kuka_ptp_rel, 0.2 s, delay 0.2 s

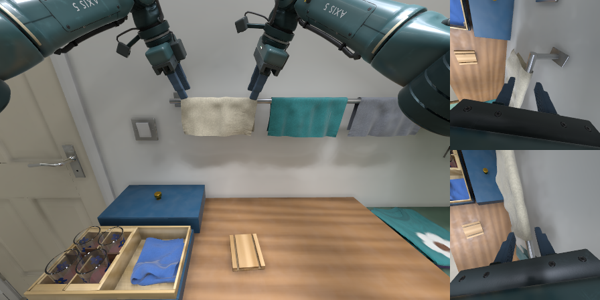R joints 128 9 -89 38 -72 93 -61, 598 -82 460, 44 26 -86, 89 1 46, 41. L joints 132 16 -96 44 -66 90 -61, 593 119 463, 46 -26 -85, 88 1 47, 41. Torso joints 319. Base. Head 0 22. Camera 123 0 465, 93 0 -38, 0 -100 0

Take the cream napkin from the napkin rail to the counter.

R: PTP_REL {A1 -0.01, A2 -0.04, A3 0.00, A4 -0.06, A5 0.00, A6 0.00, A7 -0.02}
L: PTP_REL {A1 -0.07, A2 -0.02, A3 -0.01, A4 -0.04, A5 -0.02, A6 -0.06, A7 -0.03}
